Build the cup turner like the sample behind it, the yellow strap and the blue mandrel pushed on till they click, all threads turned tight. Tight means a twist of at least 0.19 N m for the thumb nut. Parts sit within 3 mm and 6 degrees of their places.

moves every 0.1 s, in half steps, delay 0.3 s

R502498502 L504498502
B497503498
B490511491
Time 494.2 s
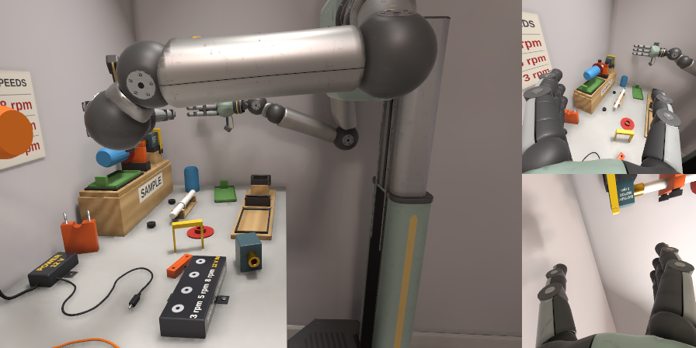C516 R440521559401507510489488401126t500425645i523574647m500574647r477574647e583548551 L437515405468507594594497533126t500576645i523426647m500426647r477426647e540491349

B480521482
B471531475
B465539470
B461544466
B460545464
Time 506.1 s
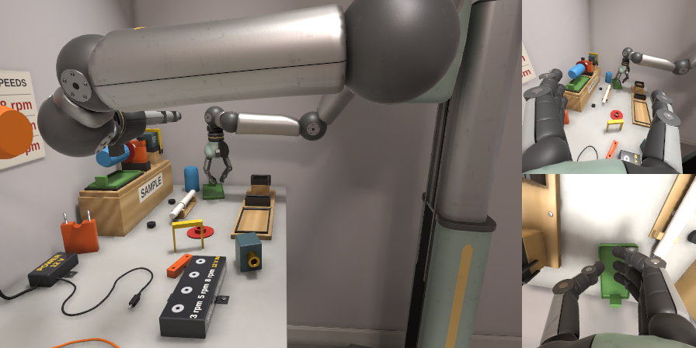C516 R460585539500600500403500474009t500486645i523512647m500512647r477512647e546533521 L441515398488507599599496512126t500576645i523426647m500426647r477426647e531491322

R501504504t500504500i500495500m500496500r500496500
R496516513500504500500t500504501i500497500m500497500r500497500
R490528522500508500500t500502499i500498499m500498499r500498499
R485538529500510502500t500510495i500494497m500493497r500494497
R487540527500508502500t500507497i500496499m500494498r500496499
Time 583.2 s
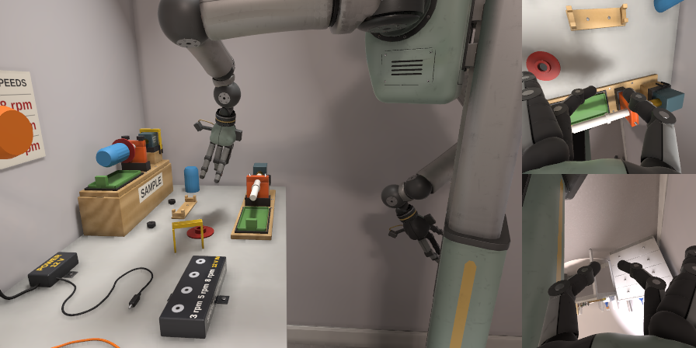C516 R642631476560578480546487588025t500478645i523602629m500521646r477601631e675530482 L467560495486594532519471594040t500530645i523398630m500473647r477400632e469471402

L465498479512450488500
L466498481511450487500
L465500479513450486500
L466500481514450487500
L466498481514450487500
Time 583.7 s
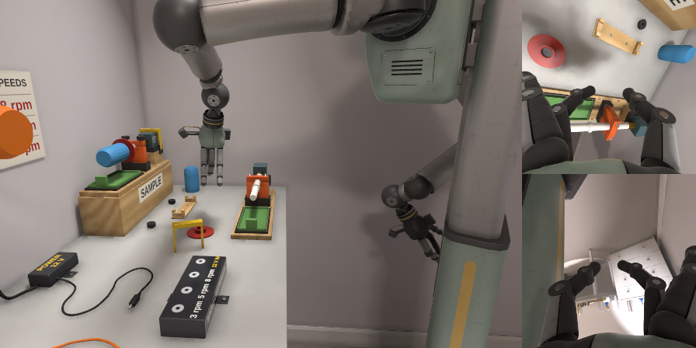C516 R642631476560578480546487588025t500478645i523602629m500521646r477601631e675530482 L457560490482593533470463588041t500530645i523399630m500472647r477400631e469474394

L466496481515452486500
L466500478514452485500
L466498481514452485500
L467498482515452486500
L466498481515452486500
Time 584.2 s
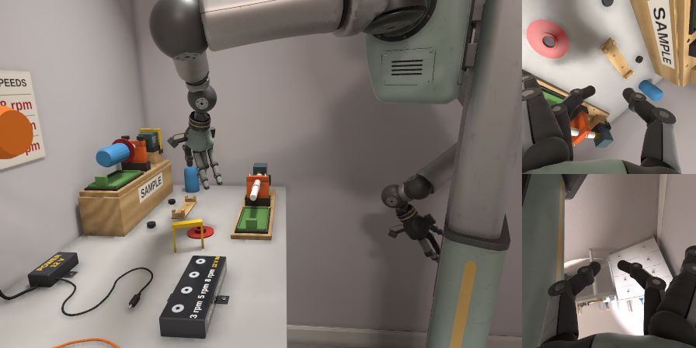C516 R642631476560578480546487588025t500478645i523602629m500521646r477601631e675530482 L447560484478591536430460559041t500530645i523398630m500472647r477400631e470477386

L467498480515452486500e504506484
L466498481515452486500e503500482
L466498481516452484500e504506484
L466500481518452483500
L466498481519452484500
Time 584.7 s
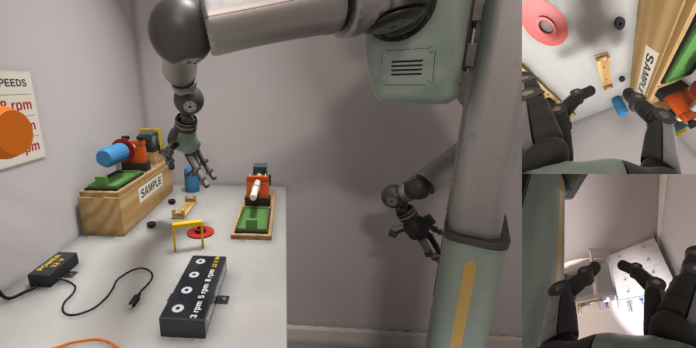C516 R642631476560578480546487588025t500478645i523602629m500521646r477601631e675530482 L436560479473589538406467511041t500530645i523398630m500472647r477400631e471479381

L466498481519454484500
L467498480519454484500
L466498481519454484500
L466500481519454484500
L468510481518454483500
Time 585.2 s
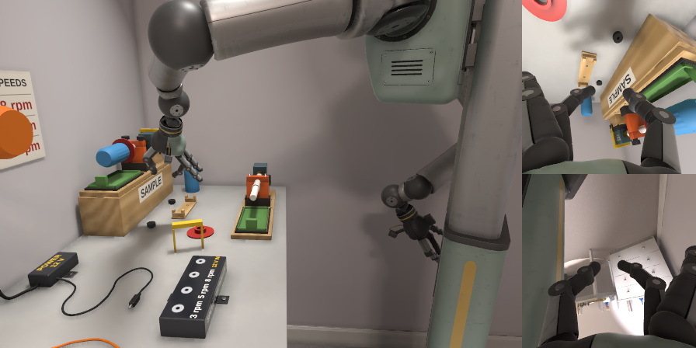C516 R642631476560578480546487588025t500478645i523602629m500521646r477601631e675530482 L427561474470586540407482468041t500530645i523398630m500472647r477400631e473482376

L470526485517458485500
L481556491513472490500
L491584496507486496500
L500594500e508538521
L503590501500498500500e507534524
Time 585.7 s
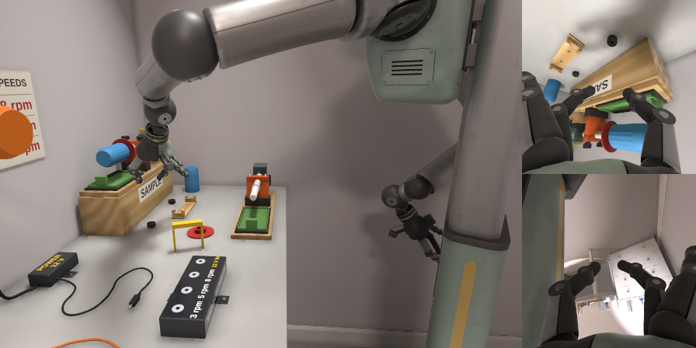C516 R642631476560578480546487588025t500478645i523602629m500521646r477601631e675530482 L419567469466585541425502434041t500530645i523398630m500472647r477400631e475488374

L503566501
L504544500
L502520499
hold
hold
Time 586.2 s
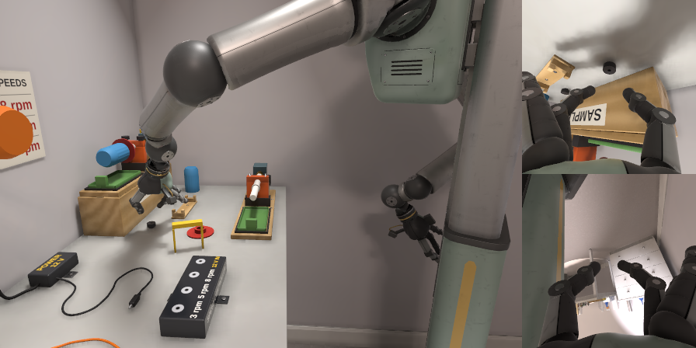C516 R642631476560578480546487588025t500478645i523602629m500521646r477601631e675530482 L418588469466585541426503433041t500530645i523398630m500472647r477400631e477496379

hold
hold
hold
L504496502
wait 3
L500510504
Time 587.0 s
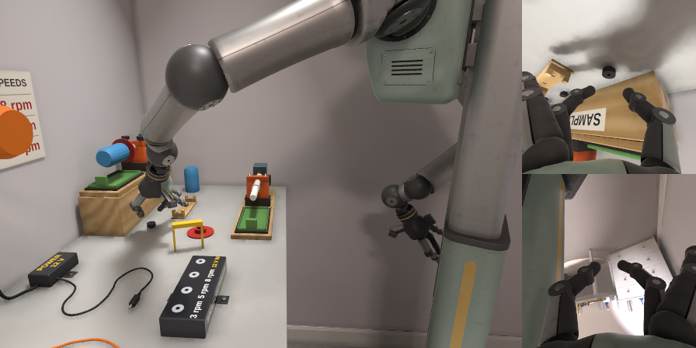C516 R642631476560578480546487588025t500478645i523602629m500521646r477601631e675530482 L418589470466584541426503433041t500530645i523398630m500472647r477400631e477496379

L499524505
L498536508
L494540510
L495538512
L495528507
L498514504
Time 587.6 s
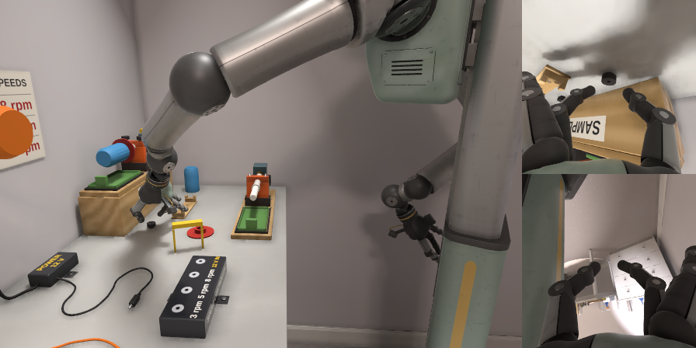C516 R642631476560578480546487588025t500478645i523602629m500521646r477601631e675530482 L417596471466585541426503433041t500530645i523398630m500472647r477400631e478500384

hold
hold
hold
hold
Lt500498500i500499499m500502500r500498498
Lt500495500m500505500
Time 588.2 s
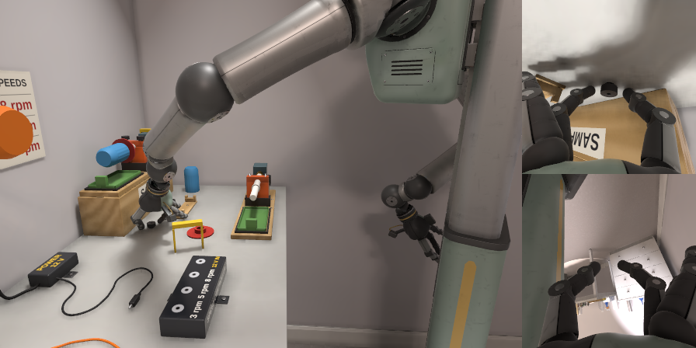C516 R642631476560578480546487588025t500478645i523602629m500521646r477601631e675530482 L416600472466584541426503433041t500530645i523398630m500472647r477400631e478502388

Lm500505500
L503498501t500495500m500505500
Lt500495500m500505500
Lt500495500m500505500
Lt500495500m500505500
Lt500495500m500505500
Lt500499500m500502500
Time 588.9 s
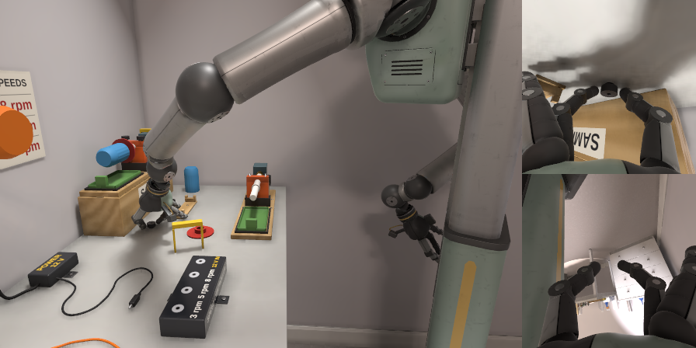C516 R642631476560578480546487588025t500478645i523602629m500521646r477601631e675530482 L416600473466584541426503433026t500523645i523399631m500479647r477400632e478502388

L502496499t500495498i500500499m500509497r500498498
L502482499t500491496i500503502m500516493r500502501
L502462499t500488495i500506505m500520491r500505504
L502434499i500506504m500519492r500506504
L503414501t500488496i500504503r500504503
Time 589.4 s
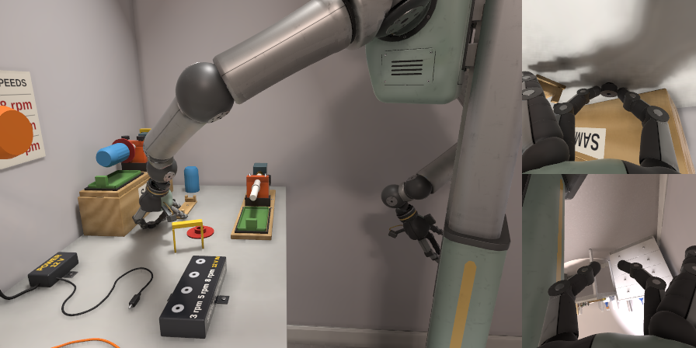C516 R642631476560578480546487588025t500478645i523602629m500521646r477601631e675530482 L416600472466585541426503433022t500521645i523401632m500481647r477401632e478502387

L502400499i500503502r500502502
L504394500i500501501e486452476
L515396505500504500500e487450478
L533408513498508501500r500501500
L559436526498514501500r500502501
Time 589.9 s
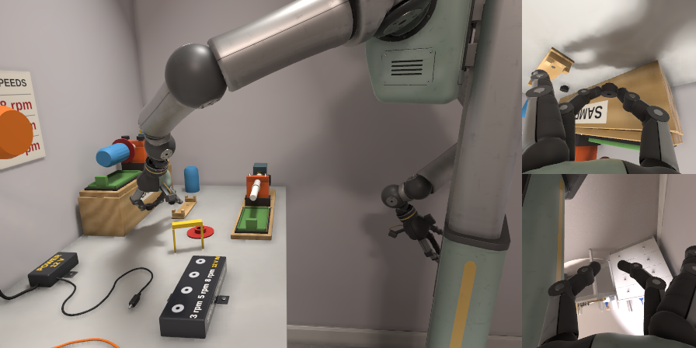C516 R642631476560577480546487588025t500478645i523602629m500521646r477601631e675530482 L416576472465584541426503433020t500520644i523411640m500482646r477411640e475492379

L584468537500518500500r500503502
L598490540499522498500r500505503
L599496542499522498500
L600500544500522500500r500502501
L597500543500522500500r500502501
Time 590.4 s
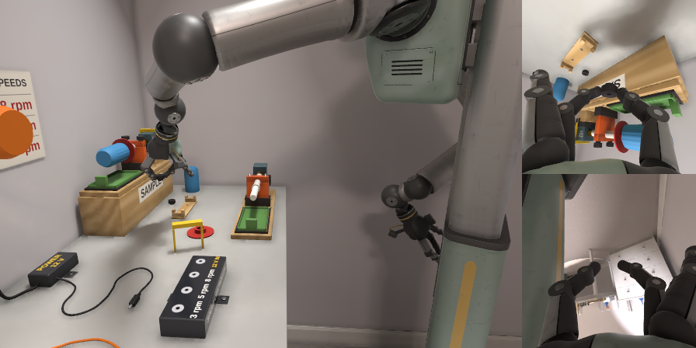C516 R642631476560578480546487588025t500478645i523602629m500521646r477601631e675530482 L430563478470584544419502441020t500520644i523411640m500482646r477413641e474487376

L599498542500524500500
L598496540500522500500e496504525
L598498540500522500500
L596498541500522500500
L596500541499522498500
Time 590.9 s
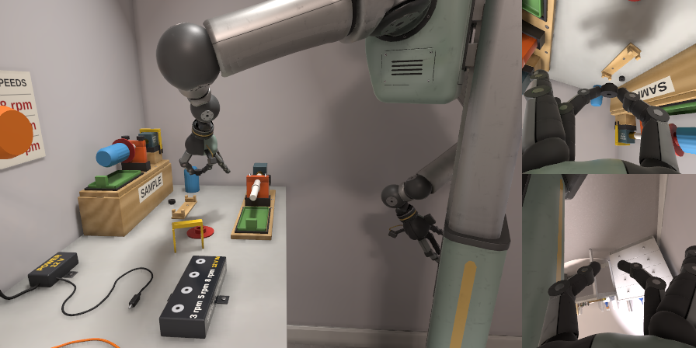C516 R642631476560578480546487588025t500478645i523602629m500521646r477601631e675530482 L457563490480585549409502460020t500520644i523411640m500482646r477417643e474489381

L597498543499522498500
L596498541500522500500
L596498541500522500500
L592498539500522500500
L586500536500520500500e505508555
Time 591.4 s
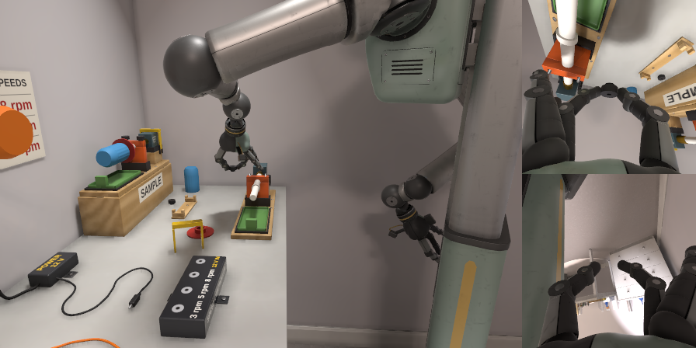C516 R642631476560578480546487588025t500478645i523602629m500521646r477601631e675530481 L483563502491585552402502479020t500520644i523411640m500482646r477417643e474493393

L558508524502514499500
L533512513502508499500
L514508504
hold
hold
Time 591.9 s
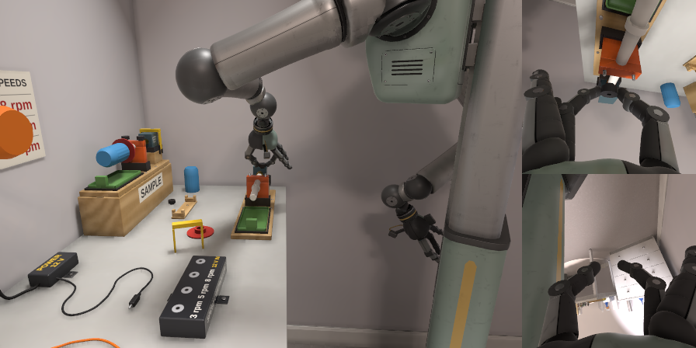C516 R642631476560578480546487588025t500478645i523602629m500521646r477601631e675530482 L504564511500585553400502496020t500520644i523411640m500482646r477417643e475496403

hold
hold
L501500497
hold
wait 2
L502510499
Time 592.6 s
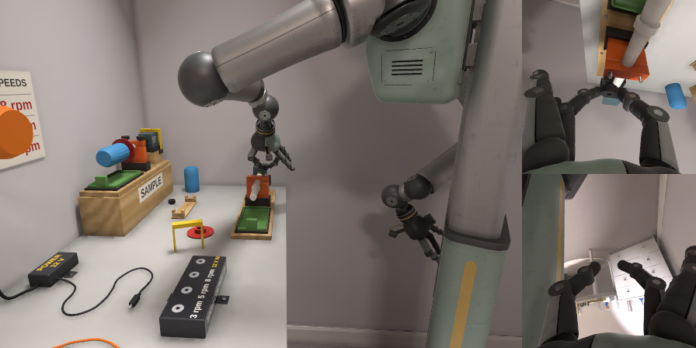C516 R642631476560578480546487588025t500478645i523602629m500521646r477601631e675530482 L504565511500585553400502496020t500520644i523411640m500482646r477417643e475497403

L502520499
L503522498499500498500
L502518499
hold
L502502499
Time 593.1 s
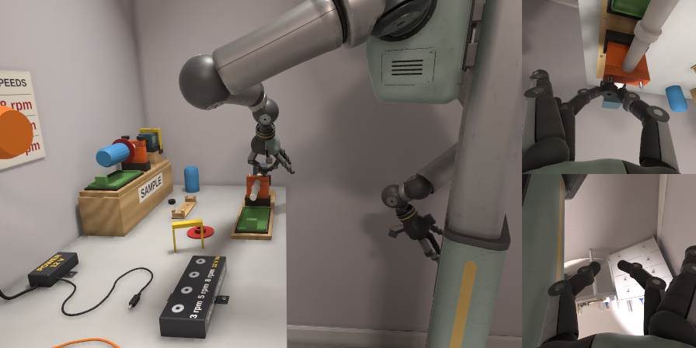C516 R642631476560578480546487588025t500478645i523602629m500521646r477601631e675530482 L504569511500585553400503496020t500520644i523411640m500482646r477417643e476499403

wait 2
Lt500494498m500510497
Lt500499500m500501500
Lt500501500m500499500
L502500499497500499500t500501500
L503500501484500500500t500501500m500500499
L502498503471500503500t500501500m500499500
L501496506464500502500t500505500i500499499m500495500r500499499
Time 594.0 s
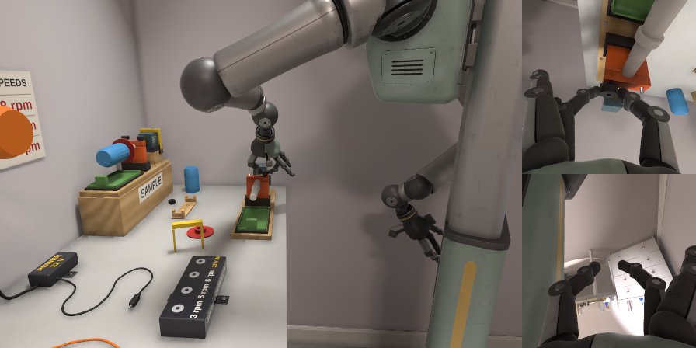C516 R642631476560578480546487588025t500478645i523602629m500521646r477601631e675530482 L504570511501585552400503496024t500522645i523411640m500480646r477417643e476499403

L501496506463500501500t500508500i500493495m500493500r500490494
L503494505462500502500t500505500i500490492r500487492e516452602
L504496502462500502500i500492494m500497500r500485489e521442603
L502496503462500502500i500496496r500490492e529438601
L501498502463492501500i500496497r500493494e536444593
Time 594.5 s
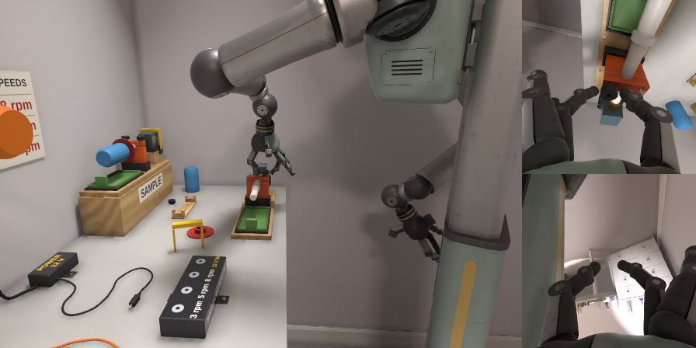C516 R642631476560578480546487588025t500478645i523602629m500521646r477601631e675530482 L504570512500597524400501496035t500528645i523405636m500475646r477409639e478491427

L501496502478456499500i500496497e524446560
L502496499493420500500i500493494e508444530
L500498496500402500500i500496496r500496497e502442520
L501500495500398500500i500497497e504456514
L501498497502398499500e501480506
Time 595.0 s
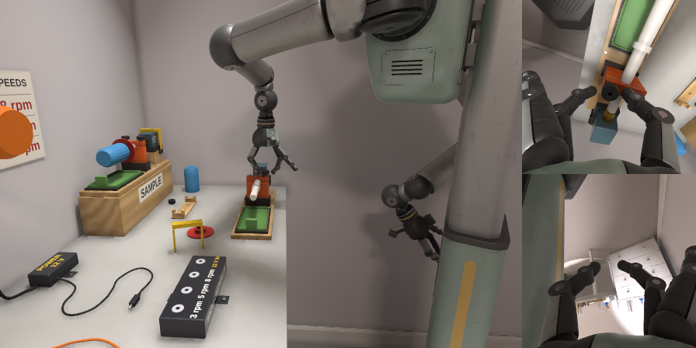C516 R642631476560578480546487588025t500478645i523602629m500521646r477601631e675530482 L504569512499600500410499456036t500528645i523399631m500474646r477399631e484475446

L502498499502398499500e499492498
L499500498502398499500e498500497
L501498497500398500500e501502502
L500498496500398500500e500504500
L501498497500396500500
